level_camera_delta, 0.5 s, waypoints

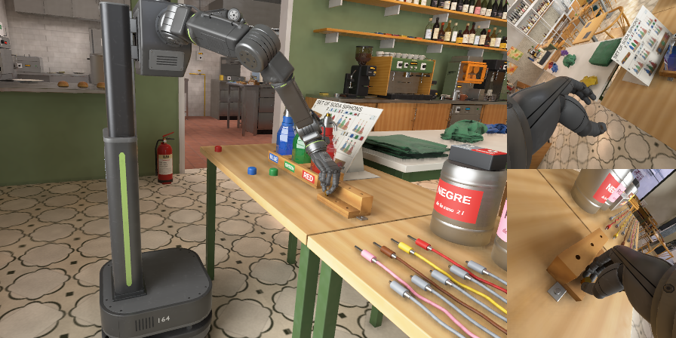R 243 333 968, 0 100 0, 55 0 -83, 7, tips 13 27 104, 20 46 105, 6 47 105, -8 33 53, -17 33 48. L -6 -82 1775, 0 100 -1, -100 0 5, 44, tips 13 -11 104, 20 -68 106, 6 -67 105, -9 -34 56, -18 -33 50. Base. Camera 1123, 1 28 96, 100 -5 0

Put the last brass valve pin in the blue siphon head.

R490450520500500500493t501513497i498492497m499493497r500500496l500500496 L500500500499500500500t500500500i500500500m500500500r500500500l500500499 B500500500
